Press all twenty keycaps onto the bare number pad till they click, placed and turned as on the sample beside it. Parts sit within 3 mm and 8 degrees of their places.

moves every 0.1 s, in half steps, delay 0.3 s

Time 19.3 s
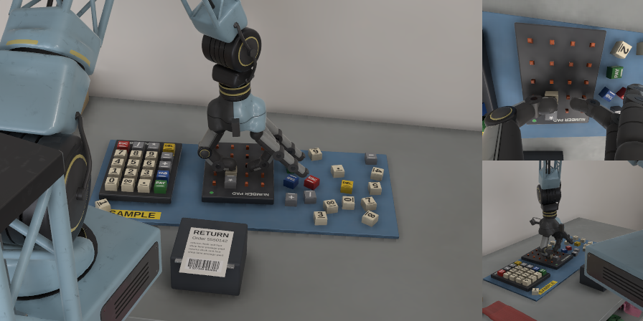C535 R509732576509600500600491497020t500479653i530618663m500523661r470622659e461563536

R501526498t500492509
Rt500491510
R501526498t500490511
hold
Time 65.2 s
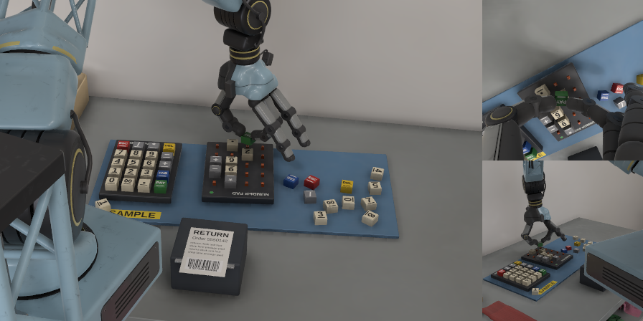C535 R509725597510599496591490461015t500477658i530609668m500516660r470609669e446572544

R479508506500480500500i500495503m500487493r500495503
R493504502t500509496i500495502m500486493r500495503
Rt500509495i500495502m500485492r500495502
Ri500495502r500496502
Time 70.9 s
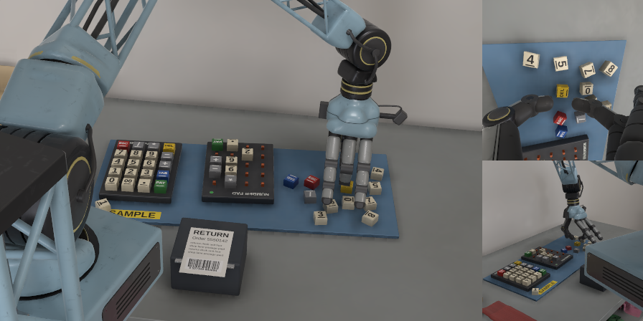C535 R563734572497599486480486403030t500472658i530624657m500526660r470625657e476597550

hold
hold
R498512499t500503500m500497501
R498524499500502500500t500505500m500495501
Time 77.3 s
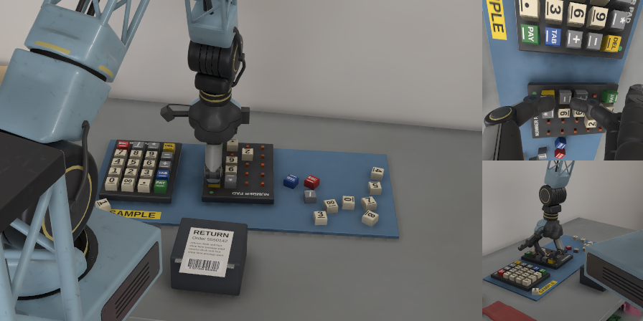C535 R496731575500599512504488599022t500477656i530620661m500522661r470616665e484556522

Rt500495506i500503497
Rt500494507i500503497r500504496
Rt500493508i500503497m500498501
R501522498t500488509i500503497m500502502r500502498
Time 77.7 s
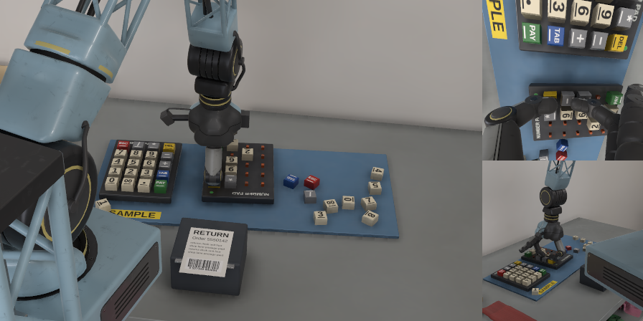C535 R496732575500599512504488599021t500479653i530618663m500523659r470621660e485557523

R501500498t500487510i500505496
R498476499503498500500t500485510m500503502
R485472490500492500500t500485508i500506495m500502500
R467476484500486500500t500492503i500505496
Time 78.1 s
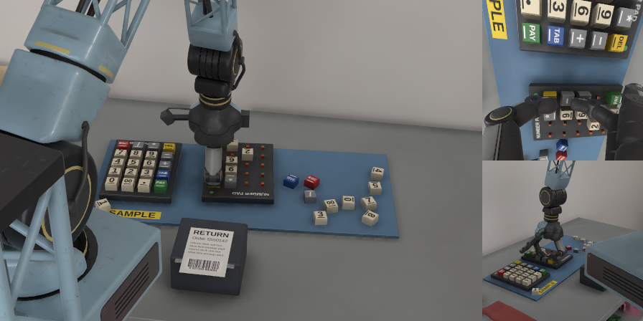C535 R496732575500599511504489599021t500479654i530616665m500523660r470624657e484557523

R435484476497474500500t500503497i500504496m500500499
R408486464496462499500t500507496
R391490456494456498500t500507496
R384496456494454498500
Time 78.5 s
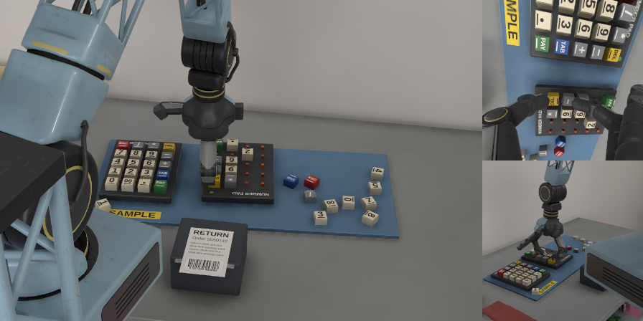C535 R492727573500599511497489599038t500465663i530622660m500526660r470625657e482553520

R381500453493452499500
R383502454493452499500
R389518456494454498500
R398536461494458498500
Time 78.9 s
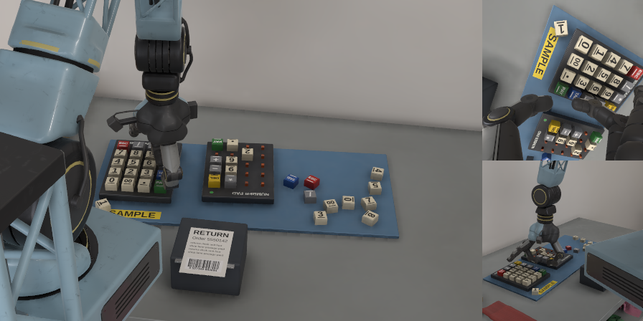C535 R465725562498600506461493592030t500472658i530624657m500526660r470625657e467547520

R424544470494470498500
R451540481497480497500
R476528488500490500500
hold
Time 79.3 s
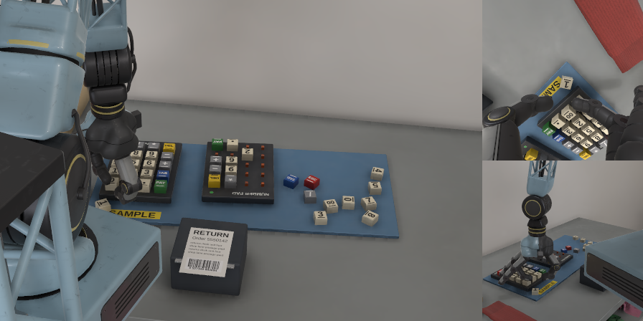C535 R444731554499600502435498576030t500472658i530624657m500526660r470625657e451549526

hold
hold
hold
hold
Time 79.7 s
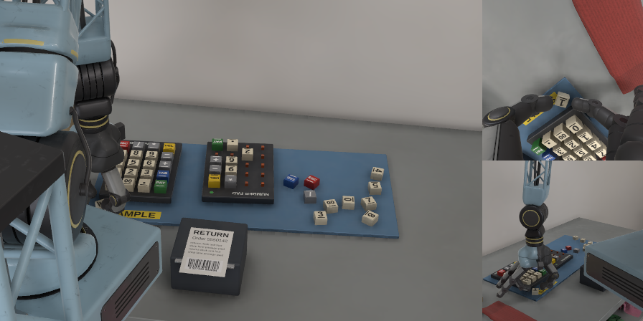C535 R441735553499600502432498573030t500472658i530624657m500526660r470625657e446552529

R500500500
hold
R500502500t500499500m500499500
R499510502t500503500m500495500
R498518506
R499516504t500505499m500495500
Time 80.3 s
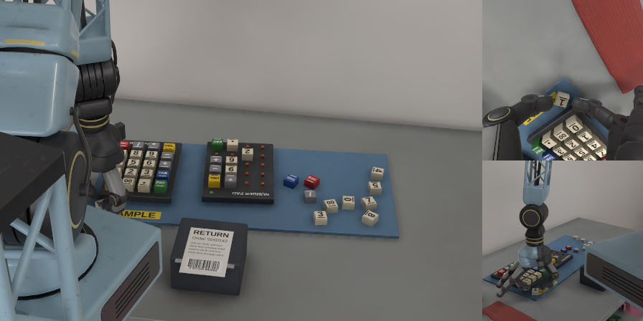C535 R441735553499600502432498573030t500472658i530624657m500526660r470625657e447552529

Rm500495500
Rt500504500m500495500
Rt500503500m500495500
Rt500500499m500498499
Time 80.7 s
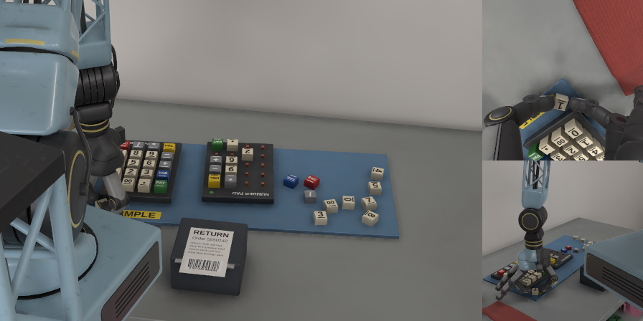C535 R441738554499600501432498573022t500475658i530624657m500520660r470625657e446555531

R500500500t500503498i500495504m500493496r500495504
Rt500506496i500493506m500489493r500493506
Ri500492506m500491495r500493506
R500500500t500507497i500492506m500490496r500492506
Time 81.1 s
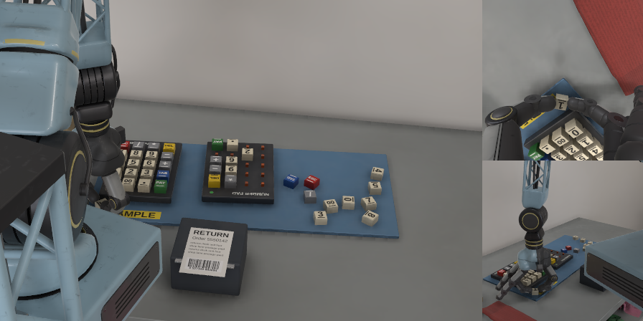C535 R441737554499600502432498573018t500476658i530624657m500518660r470625657e446554531

R500496500t500508497i500492506m500489496r500492506
R502478501500502500500i500492505m500488495r500492506
R507456503500508500500t500509496i500492505m500487494r500492505
R530442514500526500500t500510496i500492505m500486493r500492505
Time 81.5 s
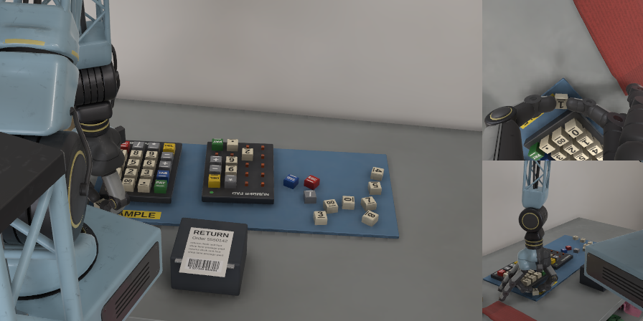C535 R441737554499600502432498573015t500477658i530613666m500516660r470614665e446554531

R557444525500548500500i500492505r500492505
R587464542499572502500i500492504r500492505
R610486555499590502500t500509495i500492504r500494503
R622498559500600500500
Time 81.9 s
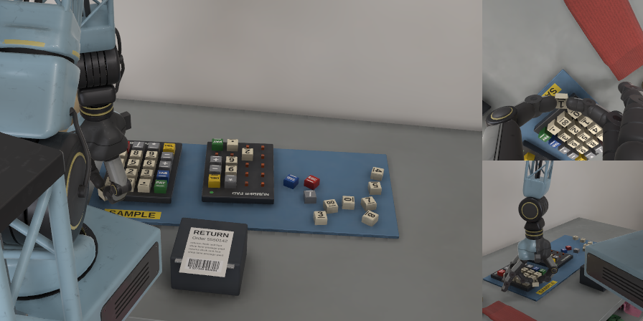C535 R445728556499600502442498582015t500478658i530605671m500516660r470606671e449548525

R623500561500602500500
R622500562501602498500i500497501r500497501
R625500562501602498500
R622500562500602497500
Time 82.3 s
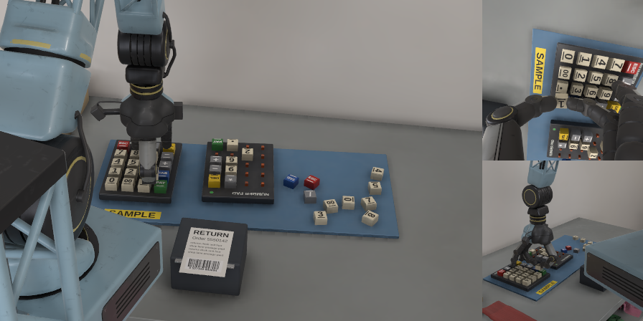C535 R468725567500600502505498600015t500478659i530597675m500516661r470598675e461548522

R622500559500602497500
R620500561501602498500
R619502560501600498500
R602506552501584498500
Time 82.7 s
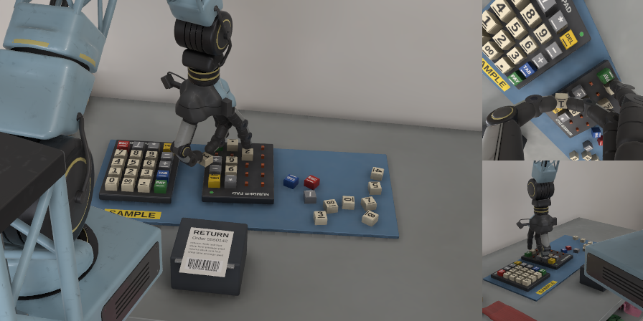C535 R497725581501600500578499562015t500478659i530594676m500516661r470596676e466556529

R578510540501566498500
R548512523501540498500
R522512510501516498500
R506508502501504498500
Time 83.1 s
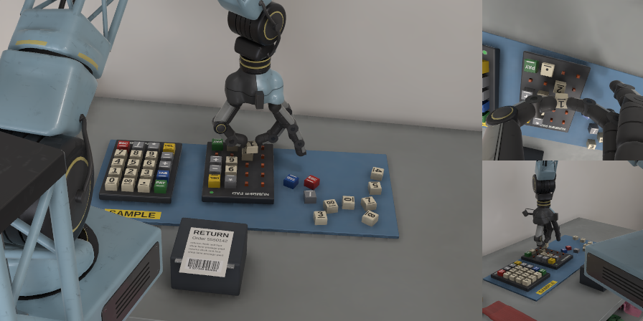C535 R517726591501600500600499509015t500478659i530594676m500516661r470596676e468565536

R500504500
hold
R498502499501498498500
hold
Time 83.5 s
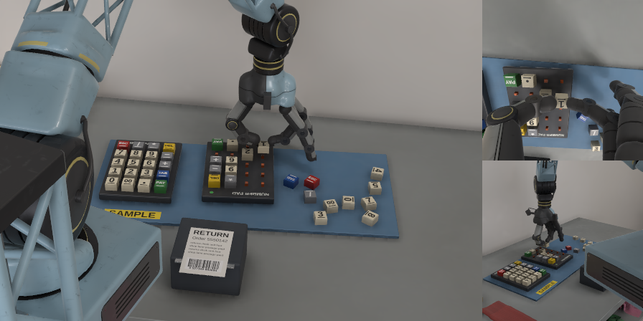C535 R522728593501600500600499495015t500478659i530594676m500516661r470596676e470570539

hold
hold
R500508497
R500514497500498500500
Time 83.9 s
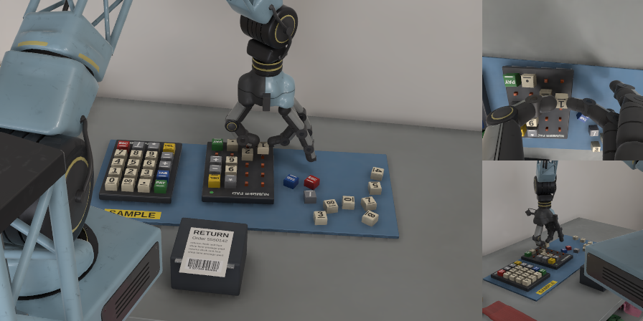C535 R522728593502600500600498496015t500478659i530594676m500516661r470596676e470570539

R500518497
R500516500
hold
hold
R498504499t500507496m500489494r500499500
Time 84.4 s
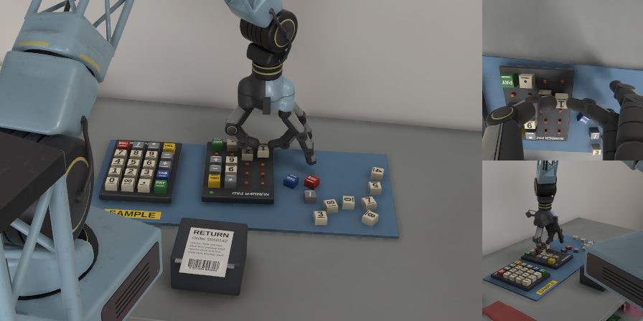C535 R522731593502600500600498497015t500478659i530594676m500516661r470596676e471572540

Rt500502499m500496498
Rt500499500m500500501r500501500
R500504500m500501500r500501500
Rt500498500
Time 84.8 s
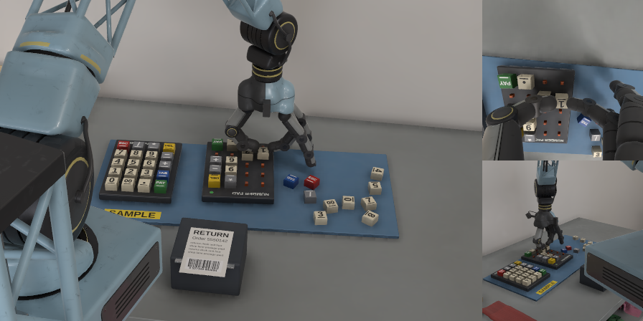C535 R522731593502600501600498497015t500478658i530594676m500517661r470595676e471572540

R500500500m500502500
R500492500498500499500t500495501i500502499m500504500r500502499
R501482498t500494501m500504500
R510482498499500494500t500497501i500511495m500504500r500510494
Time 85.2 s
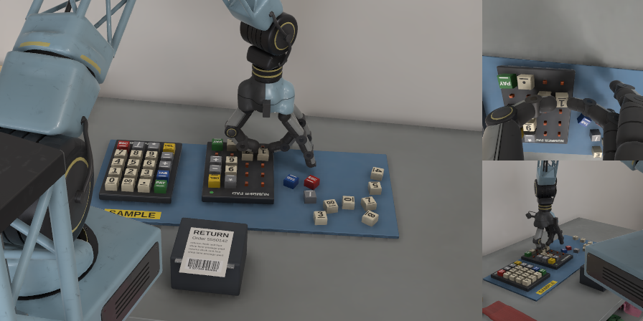C535 R522731593502600500600498497016t500478657i530594676m500517661r470596676e471572540

R522490495500500490500t500501500i500516492m500502499r500517490
R528500494500500487500i500520488r500516490
R525506494499500489500i500518488r500514490
R513520497i500513490r500511492
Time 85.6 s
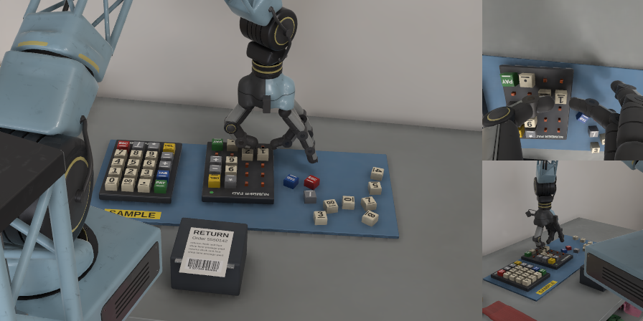C535 R523729593503600500600497497025t500473658i530598675m500521661r470599674e469570539

R500530500500500497500i500508494r500508494
R496530502i500503497r500506495
R497530500i500505496
Rt500497504
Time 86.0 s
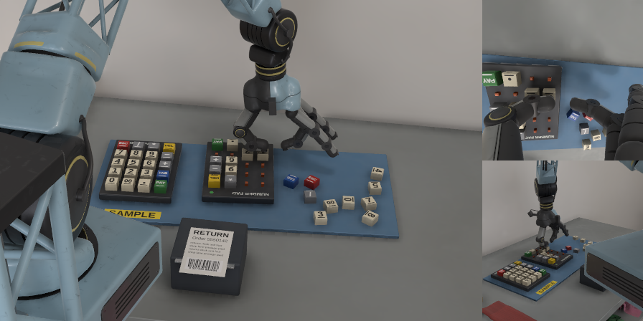C535 R527731592510600499599490497023t500476656i530621660m500522660r470620661e467573541

Rt500496506i500503497
Rt500495507i500500499
Rt500494508
R503520500t500491508m500502500
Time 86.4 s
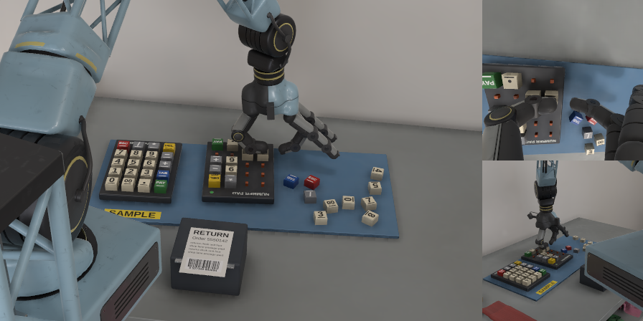C535 R526732592509600500600491497020t500479653i530624658m500522660r470624657e468573541

R500500500t500488509i500501500m500503500
R501480498498502496500t500487509m500503500
R505474491500514497500t500487508
R518476481501528498500t500492503
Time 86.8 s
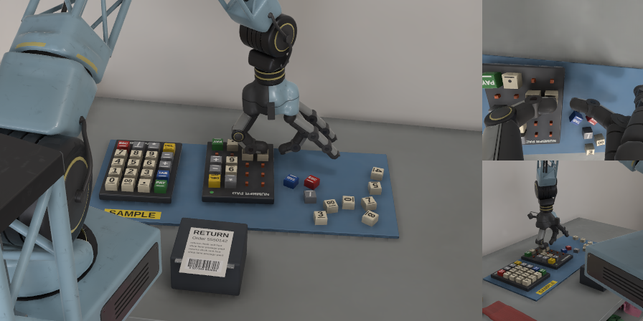C535 R526732592509600500600491497021t500479654i530624657m500523660r470624657e468573541

R541482461500554500500t500502497
R564488443500576503500t500506495
R574492434502592504500
R578496429503598505500
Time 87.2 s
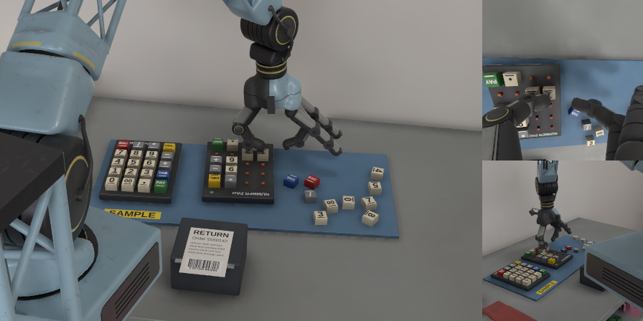C535 R529727589509600499598491483036t500466663i530625657m500525660r470624657e466570540

R578500429503598505500
R578502429503598503500
R575518432503594503500
R567534439504586501500
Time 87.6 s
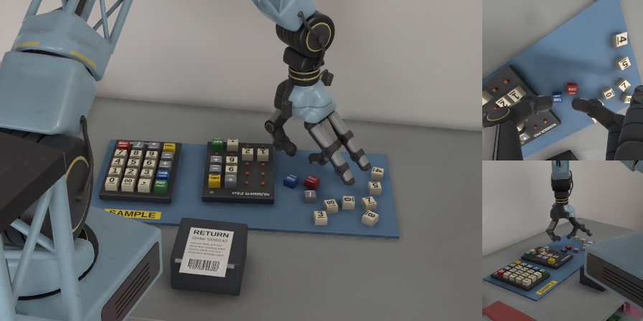C535 R544726575504600496566494425031t500471658i530624657m500525660r470624657e473573540

R552542452503564500500
R532538470501542498500
R513524487500520500500
R504510495
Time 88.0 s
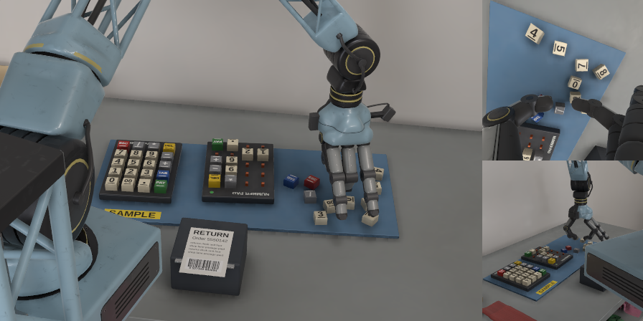C535 R559730561500600498506498400030t500472658i530624657m500526660r470624657e482579540

hold
hold
hold
hold
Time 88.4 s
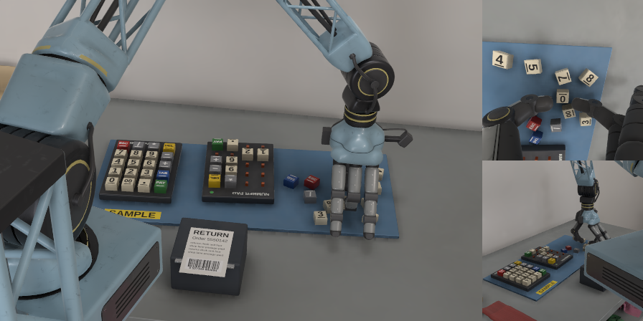C535 R562735558499600498492498400030t500472658i530624657m500526660r470624657e484582541

R501510498m500498500
R503520497t500503500m500495500
R501518498t500504500
R500506500t500504500m500495500
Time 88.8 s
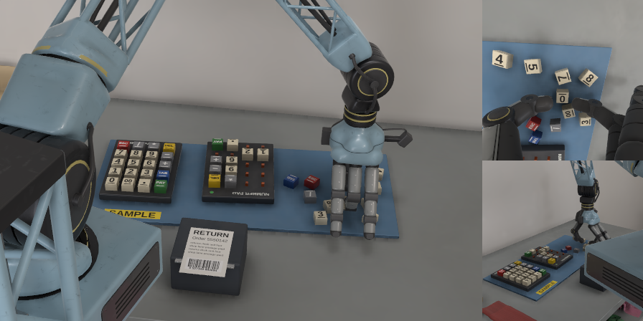C535 R562735558500600498492498400030t500472658i530624657m500526660r470624657e484582541

Rt500504500m500495500
Rt500504500m500495500
Rt500504500m500495500
Rt500499499m500499500
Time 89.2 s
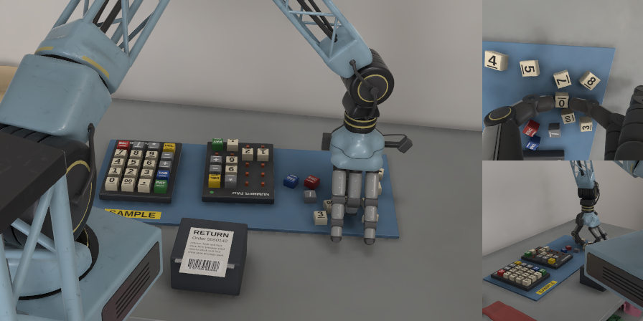C535 R562737558500600498493498400022t500475658i530624657m500520660r470624657e485584541

Rt500502498i500499501m500495497r500498502
R499496502i500497503r500496504
R491474508500490500500t500504499i500496504m500495498r500495504
R479452519500476500500i500496504m500495498r500493506e469466493
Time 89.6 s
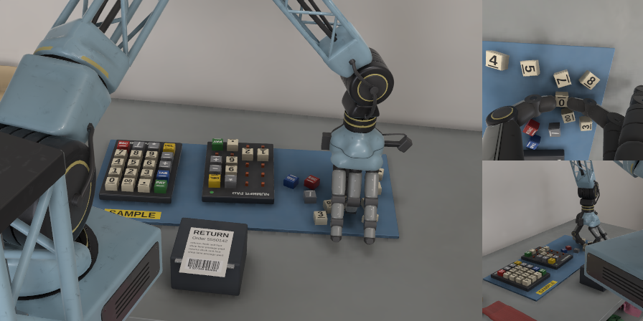C535 R562737558500600498493498400017t500477658i530624657m500517660r470624657e485584541

R456442545500450500500t500504498i500496503m500494498r500492506
R434446570500426500500t500505498i500496503m500493497r500493505
R417466587500406500500i500496503m500492496r500493505
R409486591500398500500t500506497i500493505m500491496r500493504
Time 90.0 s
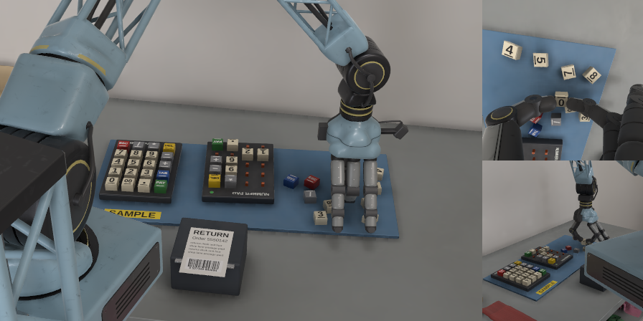C535 R559731561500600498505498400015t500478658i530620662m500516660r470618662e482580541

R407500597500394500500i500493505m500490495r500493504
R408502595500396500500t500507497i500493504m500489495r500494504
R413506589502402501500t500508496i500494504m500488494r500495503
R424510578502412501500i500493504r500495503
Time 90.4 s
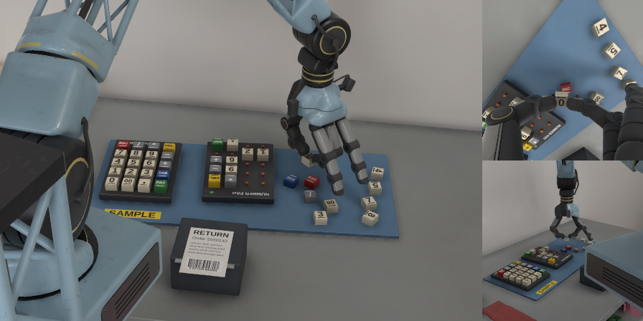C535 R539725582502600498574498433015t500478658i530612667m500516660r470608669e471572539

R448512555502438501500i500493504m500487493r500495503
R468512533502464501500t500509496i500494503m500486493r500495503
R487508513502486501500t500509495i500494503r500495502
Ri500494503r500496502
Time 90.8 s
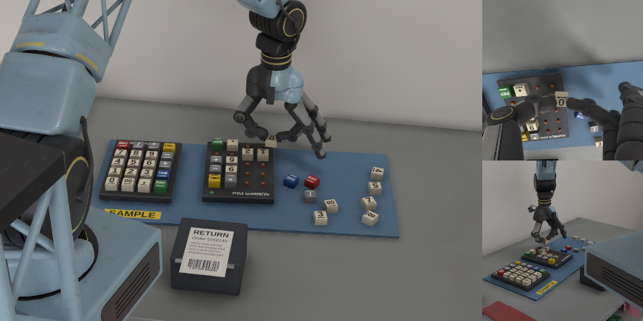C535 R525726597502600499599498486015t500478658i530605671m500516660r470603672e468572540

hold
R498500499i500496502m500486492r500498501
R500502500500500500500
hold
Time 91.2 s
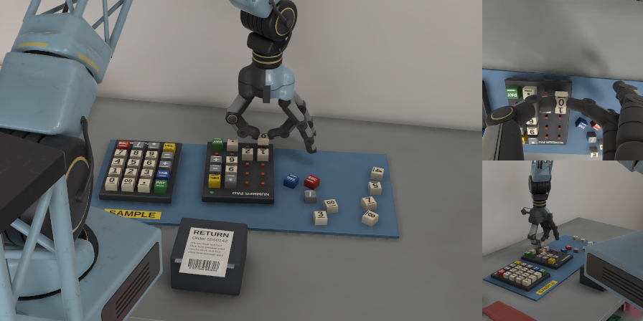C535 R522728600502600500600498496015t500478658i530597675m500516660r470597675e468573541

R500500500
hold
R501500498
R503510497500494500500
R504518495500490500500
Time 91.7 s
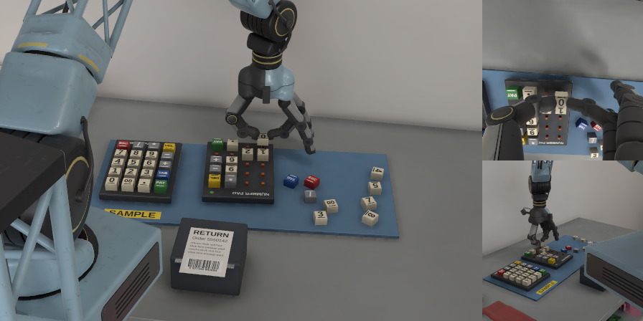C535 R522728600502600500600498496015t500478658i530595676m500516660r470595676e468574541

R504522495
R504518498500498500500
R500510500
hold
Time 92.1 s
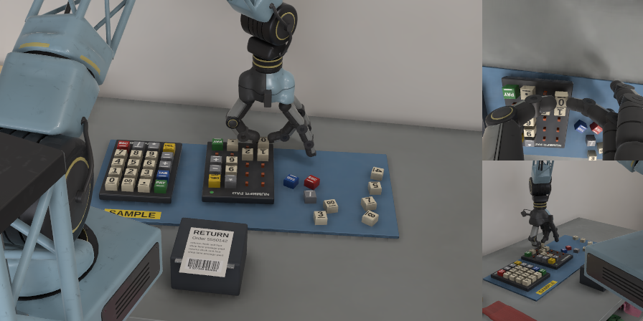C535 R522731599502600500600498501015t500478658i530595676m500516660r470595676e470575542

hold
R501498498
R501488498
R500482500
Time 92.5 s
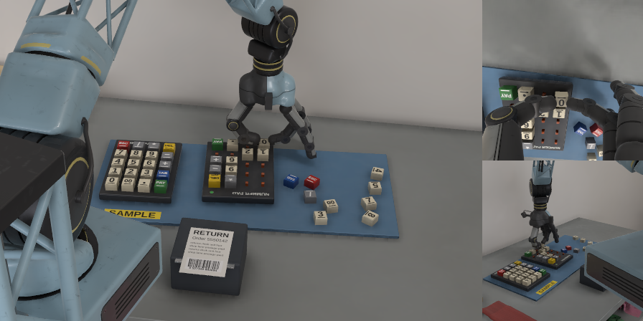C535 R522731600502600500600498501015t500478658i530595676m500516660r470595676e470575542

R500480500
R500488500
hold
R500500500
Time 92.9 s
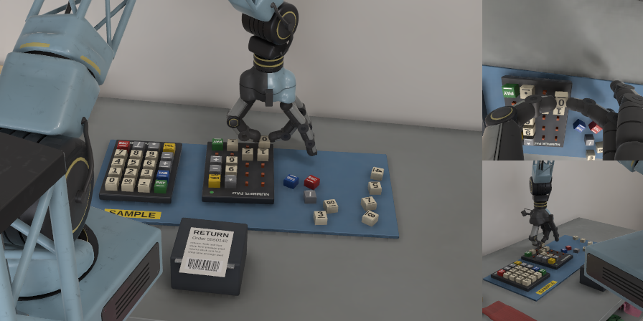C535 R523728599502600500600498501015t500478658i530595676m500516660r470595676e470574541

hold
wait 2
R499508502500504500500
R497516503500508500500
R497518503500508500500
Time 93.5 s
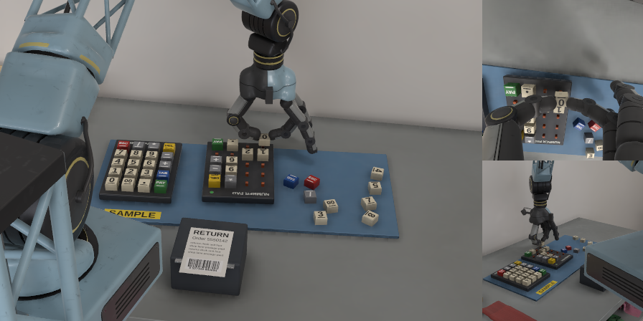C535 R523728599502600500600498501015t500478658i530595676m500516660r470595676e469573541

R500514500
R500508500
hold
hold
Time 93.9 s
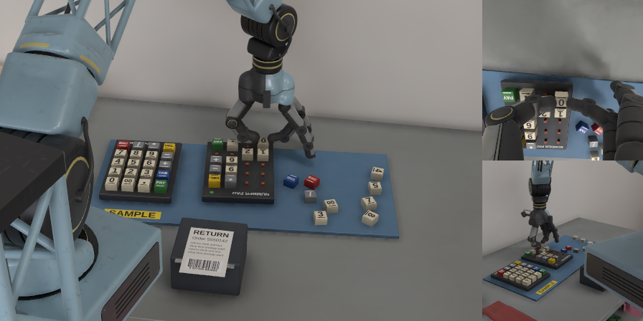C535 R522731600502600500600498496015t500478658i530595676m500516660r470595676e469575542

hold
R501500498t500507497m500489494r500499500
Rt500502499m500496498r500499500
Rt500499500m500501500r500501500
R500500500r500501500
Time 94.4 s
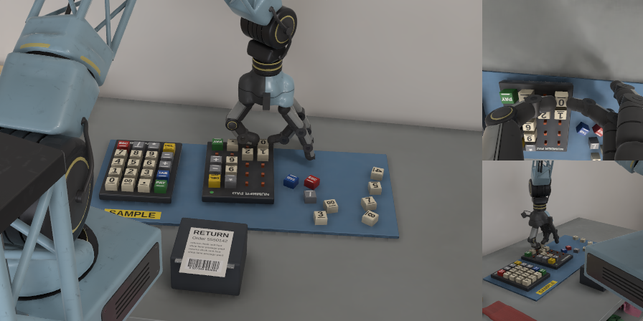C535 R522732600502600500600498496015t500478658i530595676m500516660r470595676e469576542

Rt500499500m500502500
R500498500t500498500i500507497m500504500r500507497
R500490500t500497500i500517491m500505500r500517491
R503484500t500499500i500517490r500517490
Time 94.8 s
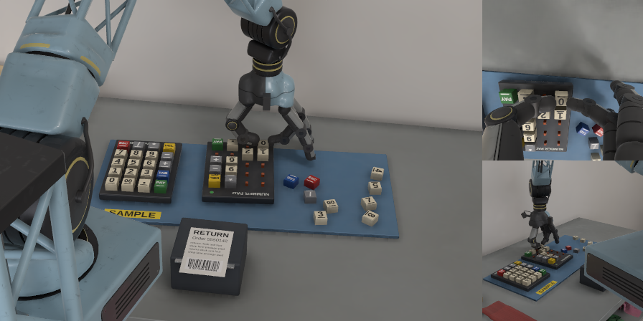C535 R522732600502600500600498496017t500477658i530595676m500517660r470596676e469576543

R511486499499500494500i500515490r500514491
R521492499499500489500i500512491r500511492
R524500502500500487500i500511491r500510492
R523506500499500489500
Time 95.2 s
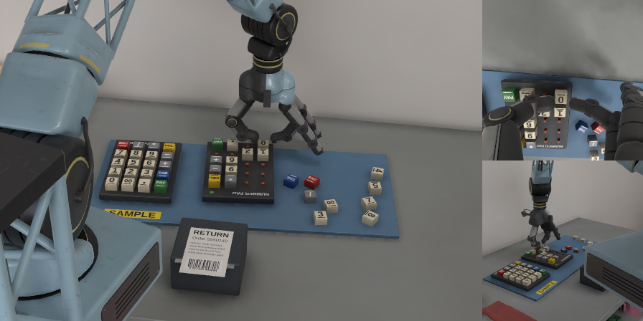C535 R523729600503600500600497496023t500475658i530613667m500522660r470613666e469575542

R514516498i500505496r500505496
R500524500
R494526501
R496528499r500502498
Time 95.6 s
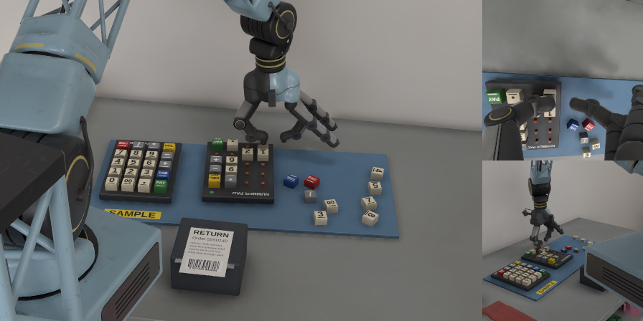C535 R528730600510599499599490496023t500476658i530623658m500522660r470622659e466576543

R498526499t500496505
Rt500495506
Rt500494507r500503497
Rt500493508
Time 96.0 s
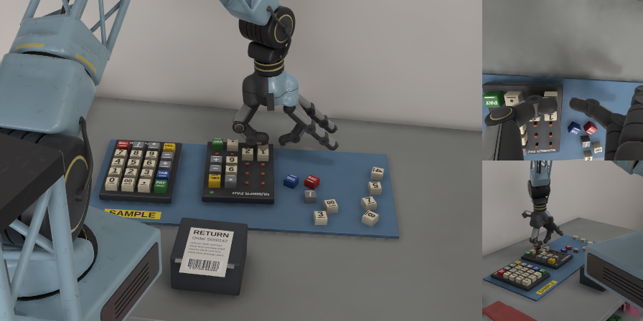C535 R527732600510600500599490496019t500480653i530625657m500522660r470623659e466578544

R501518498500500497500t500489509m500503500
R500498500t500486510m500504500
R501480498t500485510
R509476492t500486508
R528480481500498500500t500490504
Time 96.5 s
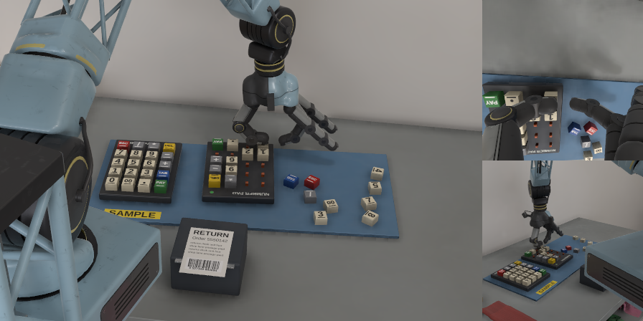C535 R527732600509600500599491496021t500479654i530625657m500523660r470622659e466577544

R560484464t500502497
R587486449499498504500t500507495
R602492441501496506500
R609496439501496506500
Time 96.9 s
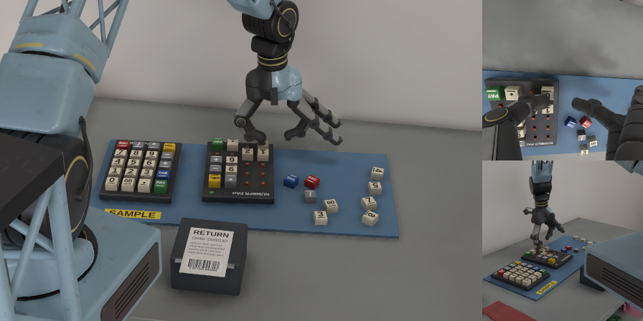C535 R530728598510600500599490497038t500465663i530625657m500526660r470622659e467574542

R611500435501496506500e585508468
R607502437501496506500
R605518440501496506500
R596532444499498504500
